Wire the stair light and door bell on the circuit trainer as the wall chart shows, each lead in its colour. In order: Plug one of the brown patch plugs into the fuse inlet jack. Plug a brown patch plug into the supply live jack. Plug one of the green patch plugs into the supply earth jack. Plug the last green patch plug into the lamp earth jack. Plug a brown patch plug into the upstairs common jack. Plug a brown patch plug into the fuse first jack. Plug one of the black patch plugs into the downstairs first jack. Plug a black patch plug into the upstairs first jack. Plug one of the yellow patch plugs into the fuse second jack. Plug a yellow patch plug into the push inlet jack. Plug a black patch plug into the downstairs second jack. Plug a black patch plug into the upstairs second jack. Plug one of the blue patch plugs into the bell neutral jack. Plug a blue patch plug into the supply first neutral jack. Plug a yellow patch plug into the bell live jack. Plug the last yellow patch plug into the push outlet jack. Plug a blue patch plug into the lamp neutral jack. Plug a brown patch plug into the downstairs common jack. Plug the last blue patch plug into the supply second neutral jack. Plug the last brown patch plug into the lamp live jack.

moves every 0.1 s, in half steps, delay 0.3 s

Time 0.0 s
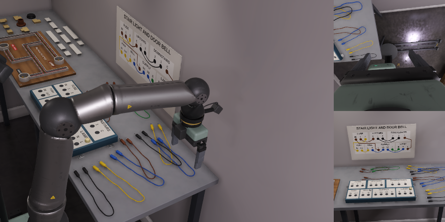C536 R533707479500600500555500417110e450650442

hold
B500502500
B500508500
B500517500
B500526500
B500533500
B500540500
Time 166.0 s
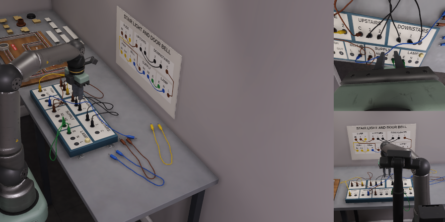C536 R429755612497600496583500444026e384686536

R562500472481434505500
R564502472480434502500
R565504473478434500500
R564506472477432497500
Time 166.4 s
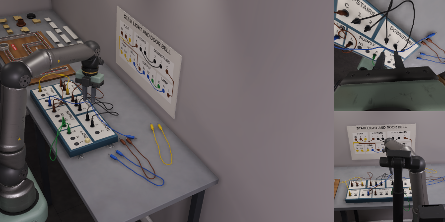C536 R441755606497598482599500484026e389688544

R564508472478434495500
R562512476480434492500
R562516476480432490500
R560520475482432486500
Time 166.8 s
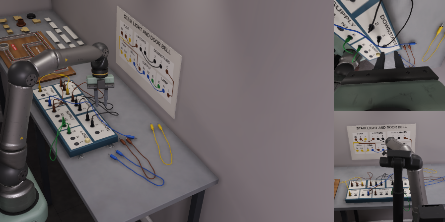C536 R457757599514593467592500540026e393690548

R557526478485434485500
R552532480487434484500
R548540483491432481500
R540548487491432479500
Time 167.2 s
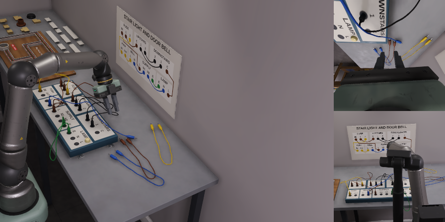C536 R470762594540586469560500580026e392689545

R529550493493438480500
R517550496497446481500
R507540499499458487500
R500526500500474494500
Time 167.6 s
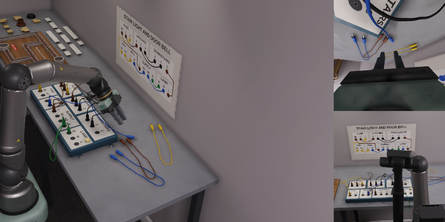C536 R478771592561578487521501598026e388687538

R499514502502488496500
hold
R500500500
hold
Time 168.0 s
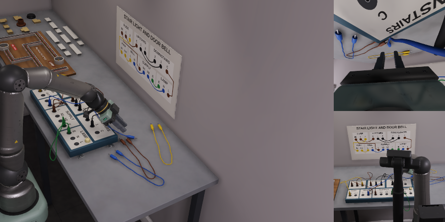C536 R478777592568573501499500600026e387686535

hold
R502502501500500504487
R501506503501500509500
R502516505500500511500
R501522507500498511500
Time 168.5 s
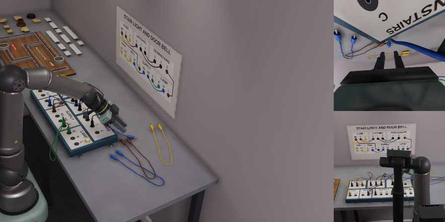C536 R478777592568574501499500600026e387686535

R501526503
R499526497499500502500
R498526499
R498526499
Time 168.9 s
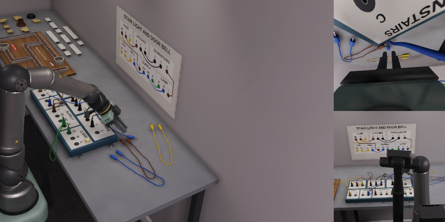C536 R479782593562579502498500600013e389687537

R498526499
R498524499
R500518500
R499512497
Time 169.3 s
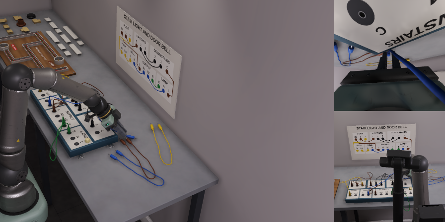C536 R479787593562579501498500600013e391688540

R499512497500502500488
R497510497
hold
hold
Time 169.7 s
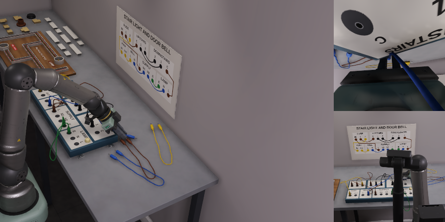C536 R479789593562579501498500600003e392688542

hold
hold
R499494502
R499484508
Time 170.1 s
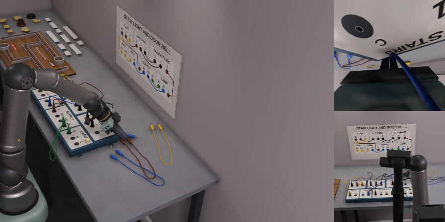C536 R479789593562578501498500600003e392688541

R499484523
R500496537
R500510530e505506528
R498520514e503504525
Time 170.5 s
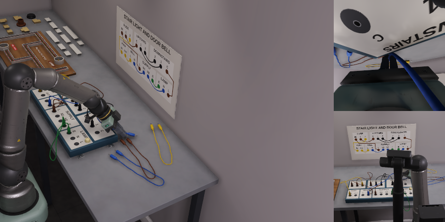C536 R478787595562579501499500600003e392688541

R500516506
hold
hold
hold
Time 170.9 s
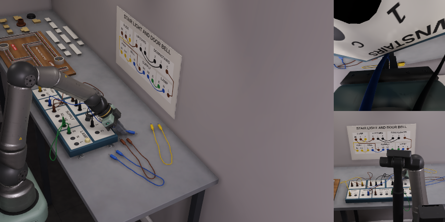C536 R478789599562578501499500600003e392689546

R500500500500500500500
hold
hold
hold
R500500500500500500513
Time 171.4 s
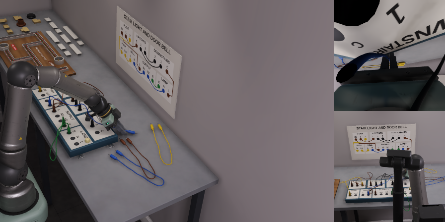C536 R478789599562578501499500600003e392689546

hold
hold
hold
R500498500
R502490501
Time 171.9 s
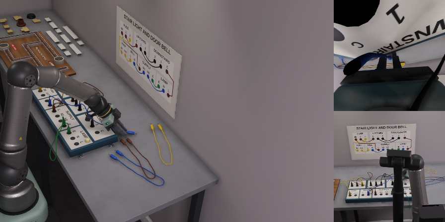C536 R478789599562578501499500600016e392689546

R500478500501498498500
R496464500500498489500
R494458500501500481510
R494466500500502478500
R494476500500500478500
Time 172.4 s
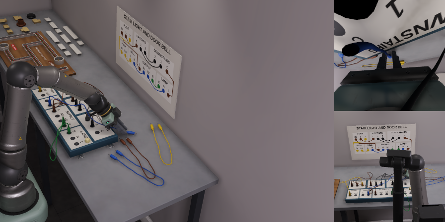C536 R478786599563577501498500600016e391688543

R495484502501500483500
R496492500500500489500
hold
R500500500
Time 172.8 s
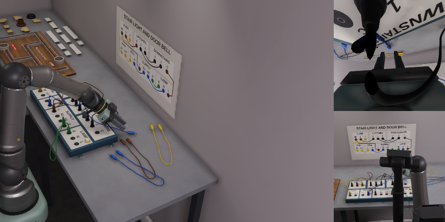C536 R477779599575566502498500600026e388687540

hold
hold
R500500500
hold
hold
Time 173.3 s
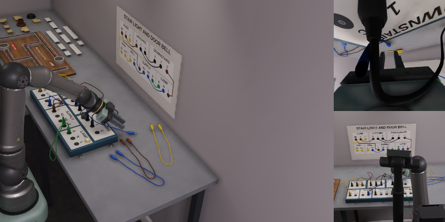C536 R476778600577564502498500600026e387687540

R507504499501498503500
R515512500500496506500
R529522499498492510500
R537528500499488513500
R531532498500490511500
R518532499
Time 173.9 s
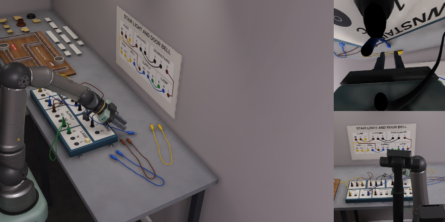C536 R481782599573568505494500600026e389688542

R506522500499498502500
R502510501
hold
hold
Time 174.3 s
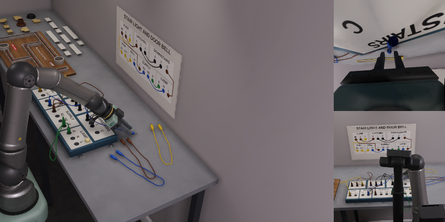C536 R484787599570571507490500599026e393689546

R500500500500500500474
hold
hold
hold
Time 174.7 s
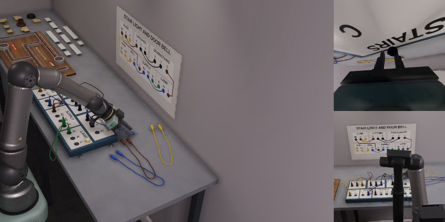C536 R484788599570571507490500599012e393689546

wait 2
R498488499501502503500
R498470499500508506500
R496446498499518513500
R490428498500526522500
R478416495501532529500
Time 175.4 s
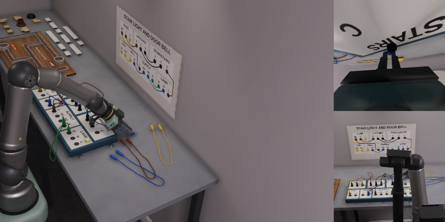C536 R484786599569572506491500600012e392689544

R464412493504536532500
R444418488506538533500
R432428482508538534500
R421442478510540532500
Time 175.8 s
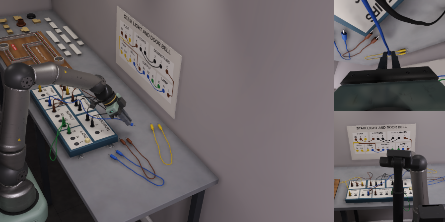C536 R481769598556583493512500599012e391687540

R410458471511540531500
R403472468514540530500
R400482469515540530500
R401492474517538527500
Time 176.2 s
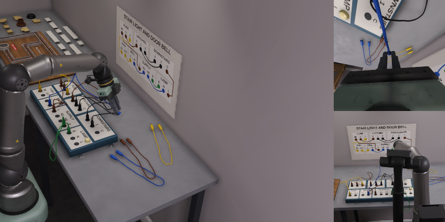C536 R465754594531594488540499592012e387686534

R402500481520538526500
R401504489520538524500
R404506501521536522500
R407510515522536520500
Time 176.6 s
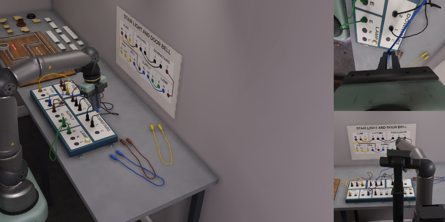C536 R440751588505600497567499574012e379685522

R412516528523536518500
R419520542524534516500
R428524552527534513500
R440532560526534511500
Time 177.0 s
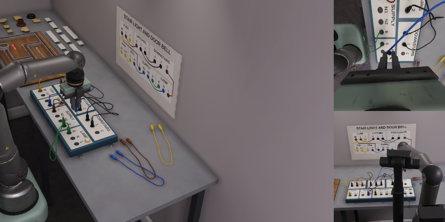C536 R422752590492599512583500556012e371686511

R449538559526532511500
R462546555525530508500
R472552547524528506500
R482552534521522502500
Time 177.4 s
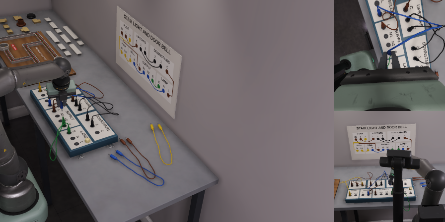C536 R406760604489593535595500530012e368687506

R490546520517518501500
R497530507511512500500
R499518502
hold
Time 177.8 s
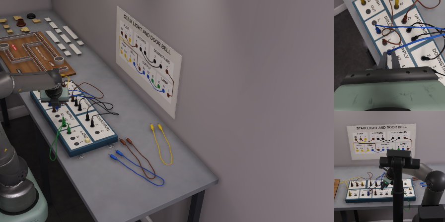C536 R401770611494586551599500512012e368687506

hold
hold
R500506500
R501512498
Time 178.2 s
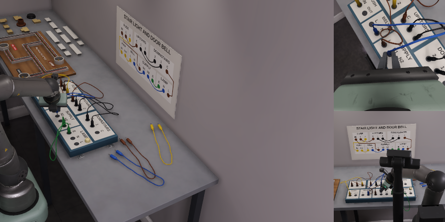C536 R401772612495585553599500511012e368687506

R501516498
R500518500
R499518502
R500518500
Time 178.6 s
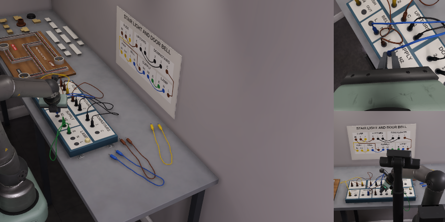C536 R401775611495585553599500511012e369687506

R500524500
R500530500
R500526500
R498522499
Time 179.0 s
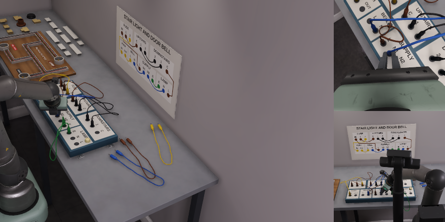C536 R401778611495584553599500511012e370686508

R498514499
R498508499
R498506499496500500500
hold
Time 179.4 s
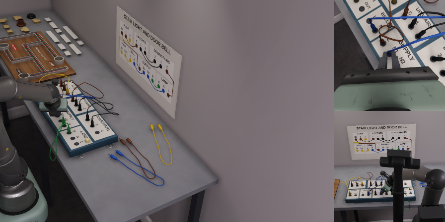C536 R401778611495584554599499510012e370686507

hold
R498516499497500501500
R498526499
R498528499
hold
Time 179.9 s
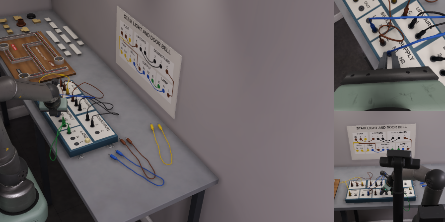C536 R401778611495584555599499510012e370686508

hold
R498524499
R498514499
R498506499
R498504499
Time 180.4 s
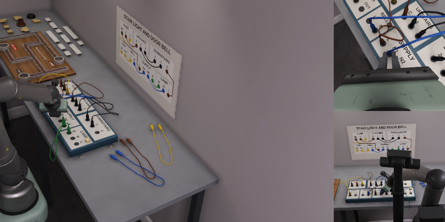C536 R401779611495583555600499510012e370686507

hold
hold
R500500500500500500500
hold
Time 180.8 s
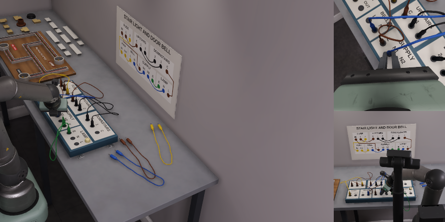C536 R401779611495584554600500510012e370687508

hold
hold
R500500500500500500514
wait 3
R502498496
R502490486497500501500
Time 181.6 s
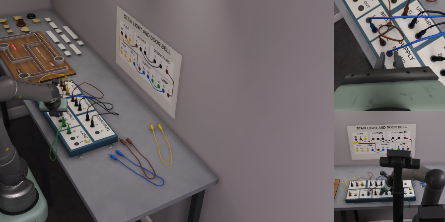C536 R401779611495584554600500510026e370686508

R511478479496506500500
R531462478489520500500
R548454483480536500500
R564460492473550502500
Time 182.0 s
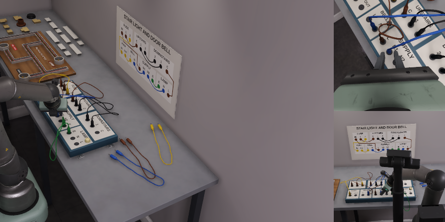C536 R402776609496585552600500508026e368687505

R572470498469558507500
R578478500468560508500
R578484500469562511500
R578488500472562516500
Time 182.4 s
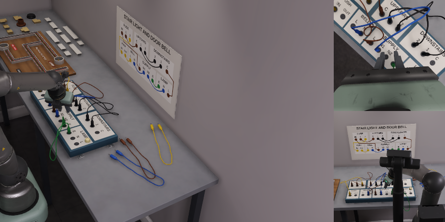C536 R417767606510594531595501468026e365686512

R579490498474560520500
R580494496478560521500
R575496497480558522500
R572498498484556524500
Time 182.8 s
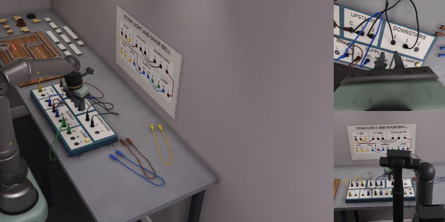C536 R435764606506600506570501429026e380685528

R571498497488554523500
R567498496490552524500
R566500497492550525500
R566502497496548524500
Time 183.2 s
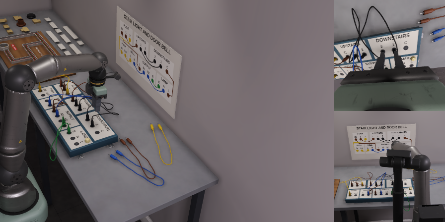C536 R449763606490599496539501408026e397689540

R562500496498546525500
R562500496500546526500
R564502498503546525500
R564502498503548523500
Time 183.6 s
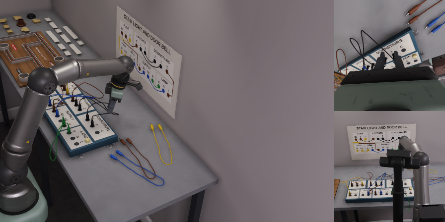C536 R465763605467594501497500400026e413695547

R562504496506548522500
R562506496510546522500
R565506495512548522500
R566508497515548521500
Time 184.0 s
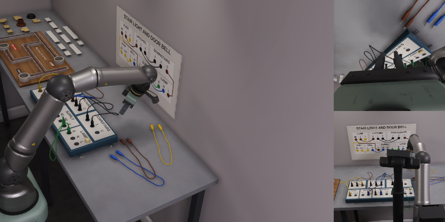C536 R478763604455588516466500406026e427703548

R566512497516550520500
R570516494518552520500
R570522494521552517500
R569532496524554516500
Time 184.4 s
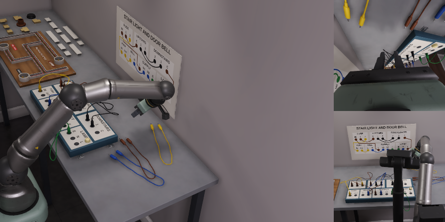C536 R494766603453575546430500428026e437709545

R560538497525554513500
R545544495524548510500
R525540497519538506500
R511530500512524503500
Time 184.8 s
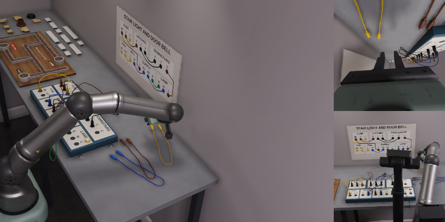C536 R507772602466562571410500457026e442712538

R503514499
R500504500500502500500
hold
hold
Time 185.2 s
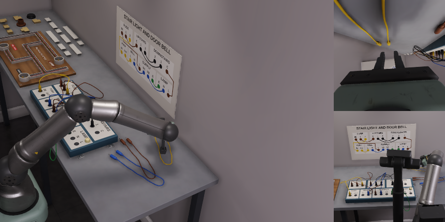C536 R511778602479553582403500476026e442711534

R500500500500500500500
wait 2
R498506510
R495514522
R492524540
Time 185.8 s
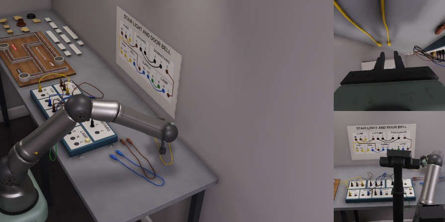C536 R511778602480553582403500476026e442711534

R488530549
R489536541
R494536524
R499524508
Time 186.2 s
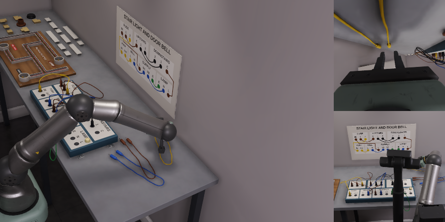C536 R509784611479553582403500476026e443712537

R499512502
hold
hold
R500500500500502500474
